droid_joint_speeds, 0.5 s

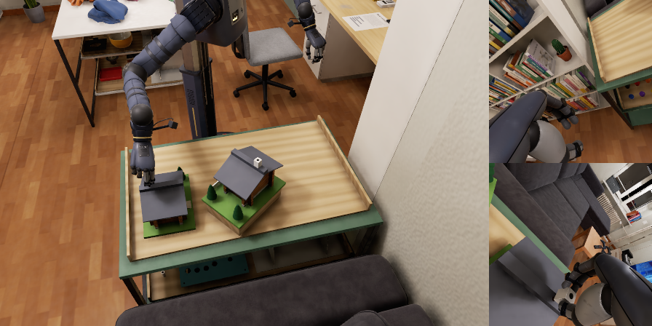R joints -47 33 69 99 41 -63 4, 131 -746 215, -16 -14 -98, 63 -77 1, 15, tips 15 31 124, 24 62 125, 7 61 125, -10 42 56, -22 41 52. L joints 52 73 -79 130 42 -47 39, 419 220 217, 0 0 -100, -86 51 0, 24, tips 15 -27 124, 24 -66 125, 6 -66 125, -10 -40 66, -21 -39 60. Torso joints 794. Base. Camera 761 -1305 1144, -28 61 -74, 91 42 -1

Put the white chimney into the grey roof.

[0.01, -0.02, -0.03, -0.03, 0.00, 0.05, -0.03, 1.00, 0.000, 0.000, 0.000, 0.000, 0.000, 0.000, 0.000, 0.000, 0.000, 0.000, 0.000, 0.000, 0.000, 0.000, 0.000, 0.00, 0.00, 0.00, 0.00, 0.00, 0.00, 0.00, 0.75, 0.000, 0.000, 0.000, 0.000, 0.000, 0.000, 0.000, 0.000, 0.000, 0.000, 0.000, 0.000, 0.000, 0.000, 0.000, 0.000, 0.000, 0.000, 0.000]
